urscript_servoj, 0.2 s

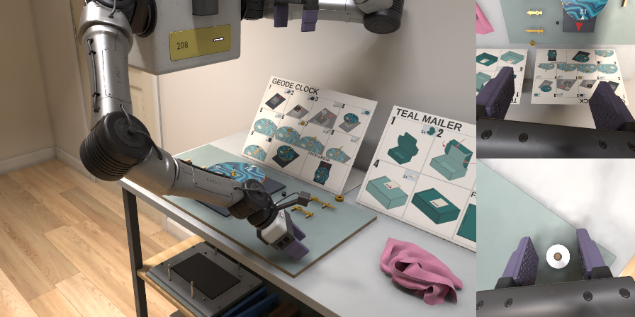R joints 56 31 -108 93 2 -30 -107, 481 -54 41, 50 50 -70, 70 -71 0, 50. L joints 83 35 -49 144 -64 113 12, 275 145 503, 1 -5 -100, -98 18 -2, 94. Torso joints 584. Base. Camera 1006 -779 670, -64 64 -42, 70 71 1
servoj([0.9701, 0.5394, -1.8904, 1.6306, 0.0270, -0.5150, -1.8746]) # right
rq_move(120) # right
servoj([1.4402, 0.6024, -0.8558, 2.5121, -1.1254, 1.9808, 0.2127]) # left
rq_move(0) # left
set_torso([0.584])
set_base([0.000, 0.000, 0.0000])

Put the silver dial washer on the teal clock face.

rq_move(136) # right
